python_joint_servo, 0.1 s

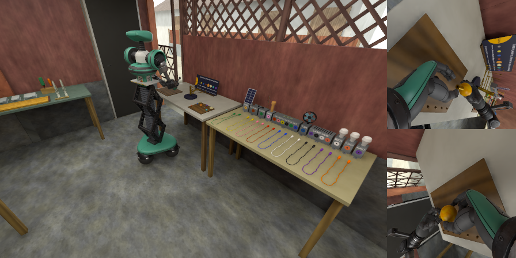R joints 19 11 -41 72 63 -31 82, 490 89 897, 10 99 -7, 61 -12 -78, 28, tips 15 17 124, 15 75 125, 6 45 63, -10 42 56, -22 42 51. L joints 28 13 10 43 69 -82 30, 506 185 897, -14 -99 -1, -60 8 79, 30, tips 15 -24 125, 24 -69 125, 6 -70 125, -9 -40 66, -22 -39 59. Torso joints 412. Base. Camera -1255 -1616 1659, 68 51 -53, 60 -80 -1
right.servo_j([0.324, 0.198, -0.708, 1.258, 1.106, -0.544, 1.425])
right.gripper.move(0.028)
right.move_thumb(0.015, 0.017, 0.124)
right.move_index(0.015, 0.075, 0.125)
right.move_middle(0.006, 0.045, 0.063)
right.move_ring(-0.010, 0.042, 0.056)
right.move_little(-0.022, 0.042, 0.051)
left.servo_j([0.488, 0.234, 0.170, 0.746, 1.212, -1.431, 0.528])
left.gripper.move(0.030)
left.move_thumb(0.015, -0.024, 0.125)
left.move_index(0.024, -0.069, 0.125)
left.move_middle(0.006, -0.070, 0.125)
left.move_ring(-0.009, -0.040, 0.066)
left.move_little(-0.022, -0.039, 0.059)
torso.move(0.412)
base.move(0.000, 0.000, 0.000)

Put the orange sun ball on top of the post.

right.servo_j([0.326, 0.208, -0.712, 1.262, 1.131, -0.540, 1.382])
right.gripper.move(0.013)
right.move_thumb(0.016, 0.029, 0.122)
right.move_index(0.016, 0.062, 0.123)
right.move_middle(0.006, 0.044, 0.063)
right.move_ring(-0.011, 0.042, 0.057)
right.move_little(-0.021, 0.041, 0.051)
left.servo_j([0.476, 0.237, 0.163, 0.784, 1.202, -1.430, 0.534])
left.gripper.move(0.031)
left.move_thumb(0.015, -0.024, 0.124)
left.move_little(-0.021, -0.039, 0.059)
